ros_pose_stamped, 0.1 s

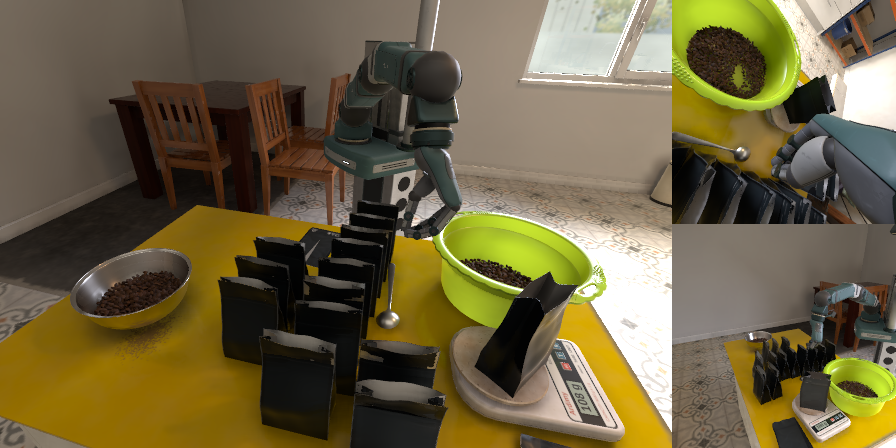R 370 645 210, 41 -26 -88, -31 86 -40, 0, tips 14 40 124, 21 50 125, 4 51 125. Camera 728 980 487, -45 -74 -50, -86 51 3
pose: {position: {x: 0.3699, y: 0.6452, z: 0.2097}, orientation: {x: -0.195, y: 0.949, z: -0.172, w: 0.181}}
gripper: {position: 0.0000}
thumb: {thumb_x: 0.0140, thumb_y: 0.0405, thumb_z: 0.1236}
index: {index_x: 0.0209, index_y: 0.0502, index_z: 0.1250}
middle: {middle_x: 0.0044, middle_y: 0.0508, middle_z: 0.1249}

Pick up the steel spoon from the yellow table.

pose: {position: {x: 0.3651, y: 0.6387, z: 0.1865}, orientation: {x: -0.206, y: 0.945, z: -0.187, w: 0.173}}
thumb: {thumb_x: 0.0150, thumb_y: 0.0416, thumb_z: 0.1233}
index: {index_x: 0.0205, index_y: 0.0479, index_z: 0.1241}
